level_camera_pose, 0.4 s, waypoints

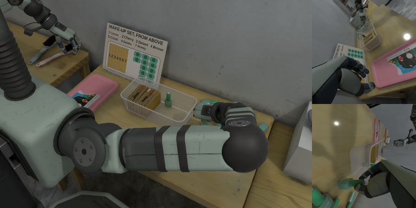R 164 721 650, 22 80 56, -93 1 36, 4, tips 13 27 104, 13 51 106, 5 37 59, -8 34 52. L -343 620 906, 1 100 0, -99 1 12, 23, tips 12 -22 104, 18 -57 105, 4 -57 106, -11 -57 102. Base. Camera 795, -1 71 70, 100 1 0
R541680412522580556407501536004t500500500i500500500m500500500r500500500 L414655477501600500401501512023t500500500i500500500m500500500r500500500 B500500500

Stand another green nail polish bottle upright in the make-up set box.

R540664413519588544409500541000t501507498i501494499m500500497r500501497 L414655476501600500401501512023t500501500r500501500
